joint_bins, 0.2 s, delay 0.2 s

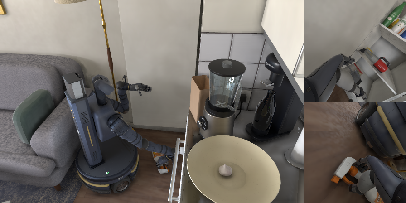R joints 29 -4 41 37 164 94 -5, 413 -257 32, 12 13 -98, -91 40 -5, 52, tips 14 13 124, 21 81 125, 4 80 125, -12 80 121, -27 77 110. L joints 44 0 -19 145 -154 103 -84, 437 -2 722, 24 -93 -27, -97 -26 1, 96, tips 15 12 123, 21 -106 124, 4 -106 125, -13 -107 122, -28 -104 102. Torso joints 185. Camera -331 -1328 1728, 43 69 -59, 83 -56 -5

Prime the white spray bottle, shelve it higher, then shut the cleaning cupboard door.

127 123 123 138 121 136 133 100 128 128 128 128 128 128 128 128 128 128 128 128 128 128 128 128 128 128 128 128 128 128 255 128 128 128 128 128 128 128 128 128 128 128 128 128 128 128 128
